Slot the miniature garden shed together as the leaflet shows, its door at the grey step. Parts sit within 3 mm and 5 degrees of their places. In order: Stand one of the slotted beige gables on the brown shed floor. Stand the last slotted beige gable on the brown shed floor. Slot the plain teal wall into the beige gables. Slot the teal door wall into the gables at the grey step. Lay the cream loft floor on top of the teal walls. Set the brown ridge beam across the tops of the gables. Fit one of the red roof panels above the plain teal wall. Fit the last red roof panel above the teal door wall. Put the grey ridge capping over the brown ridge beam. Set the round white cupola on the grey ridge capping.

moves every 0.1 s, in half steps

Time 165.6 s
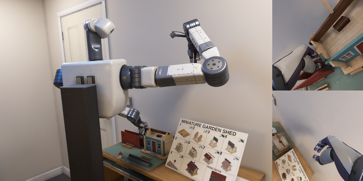C509 R578521569500600500539500592014t515532624i523561626m506561625r490540566l479539559e580524482 L502647641483597519428501431001t515462624i524446625m507446625r491460558l479460553e418569636

L483452515503500503500t501494498i499503499m499504499
L475434523503500503500t501494498m500503499r499498499l500499499
L468428531503500505500t501495498i499502499r499498500
L464428536503500505500r500499501l500500501e466450527
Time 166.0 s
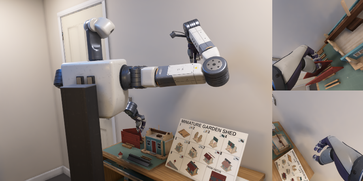C509 R578521569500600500539500592014t515532624i523561626m506561625r490540566l479539559e580524482 L497634646480596521428500431002t515463624i523446625m507446626r490458557l478458552e413563640

L460432539505500505500t500495499i500501500r500500502l501501502e463448526
L456438546505500505500t500496499r500501502e458450523
L454446547503500505500r500501502l500501502
L452454549503500505500m499502499
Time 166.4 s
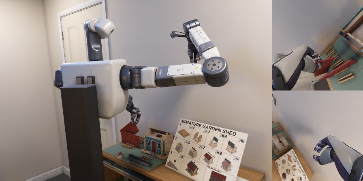C509 R578521569500600500539500592014t515532624i523561626m506561625r490540566l479539559e580524482 L489622655477594524428500431002t515463624i524446626m507446626r490459560l478460554e405554644

L455464544503500503500r500500501l500500501
L466476535503500503500
L477484522r500500501
L488492511
